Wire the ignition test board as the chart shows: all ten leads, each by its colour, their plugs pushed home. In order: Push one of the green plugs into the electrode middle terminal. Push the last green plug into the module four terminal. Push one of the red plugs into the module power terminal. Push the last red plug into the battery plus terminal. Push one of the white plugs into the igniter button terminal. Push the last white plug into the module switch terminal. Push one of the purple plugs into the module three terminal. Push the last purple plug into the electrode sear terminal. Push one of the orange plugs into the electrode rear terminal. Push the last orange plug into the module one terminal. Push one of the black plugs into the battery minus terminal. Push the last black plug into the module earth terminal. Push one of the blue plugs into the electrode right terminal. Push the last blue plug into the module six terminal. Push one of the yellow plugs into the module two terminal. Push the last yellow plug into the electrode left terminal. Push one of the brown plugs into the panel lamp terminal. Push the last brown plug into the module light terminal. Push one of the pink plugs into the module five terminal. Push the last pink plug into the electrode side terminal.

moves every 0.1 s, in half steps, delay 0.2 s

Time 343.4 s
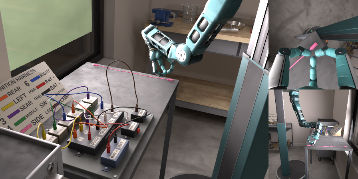C528 R554647570547586479504474404013t500485637i513507636m487507636e564594511

R512522494
R511514496
R510508498
R505502498
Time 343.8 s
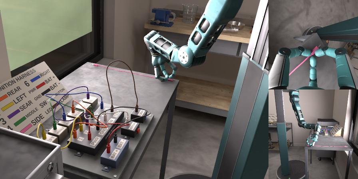C528 R556651569547586479504474404013t500485637i513507636m487507636e566595510

hold
hold
Rt500503499m502499500
Rt500506500m504498500
Rt500501500
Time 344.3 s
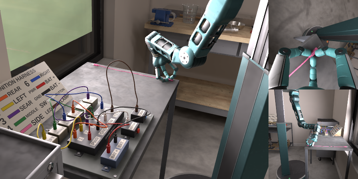C528 R556651569547586479504474404013t500485637i513507636m487507636e566595509

Rt500501499i498499499m502499499
Rt500503497i495497497m505497496
Rt500503498m503498497
Rt500503498i497498499m503498497
